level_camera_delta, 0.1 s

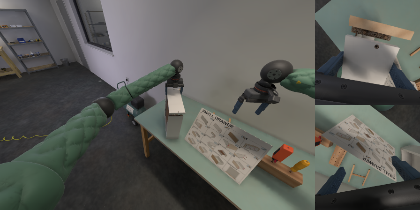R 450 379 418, -5 100 0, -100 -5 1, 110. L 120 460 719, 1 100 7, 100 -1 0, 100. Base. Camera 802, 0 62 78, 100 1 0

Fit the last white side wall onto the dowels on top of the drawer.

R510500495500499495501 L499513501499499501490 B500500500
